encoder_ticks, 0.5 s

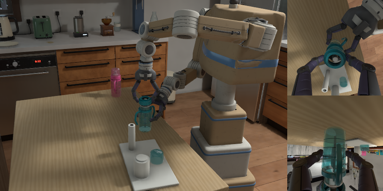R joints 9 -7 -45 84 2 -33 -89, 428 110 66, 64 61 -47, -69 73 0, 55, tips 0 -38 146, 0 33 146. L joints 102 3 -112 75 -72 16 153, 433 111 156, 0 0 -100, -99 15 0, 50, tips 0 33 146, 0 -34 146. Torso joints 550. Base. Camera 611 1265 659, -13 -91 -38, -99 14 1
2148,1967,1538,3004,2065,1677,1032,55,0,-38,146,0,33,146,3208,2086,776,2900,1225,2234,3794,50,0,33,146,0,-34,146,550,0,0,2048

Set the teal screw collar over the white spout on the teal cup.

2148,1967,1538,3002,2065,1678,1032,41,0,-16,141,0,3,137,3182,2084,767,2892,1240,2214,3790,35,0,17,143,0,-10,140,550,0,0,2048
